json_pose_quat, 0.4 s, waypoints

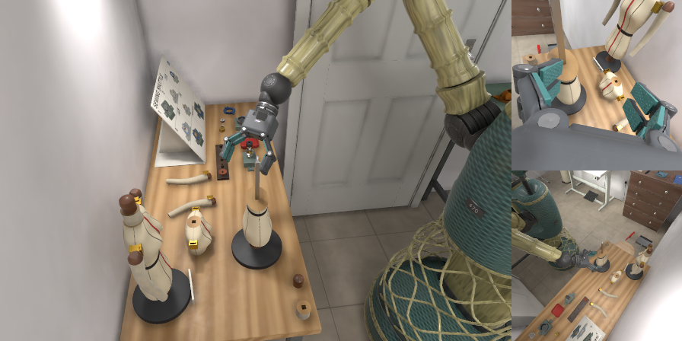R 806 -222 1034, 57 59 -57, 72 -69 0, 104. Base. Camera 953 426 1614, -20 -71 -67, -96 27 0
{"arm": {"position": [0.806, -0.222, 1.034], "rotation": [0.183, -0.816, -0.347, -0.424], "gripper": 0.104}, "base": [0.000, 0.000, 0.000]}

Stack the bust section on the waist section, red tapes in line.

{"arm": {"position": [0.890, -0.229, 1.011], "rotation": [0.131, -0.805, -0.483, -0.319], "gripper": 0.107}}
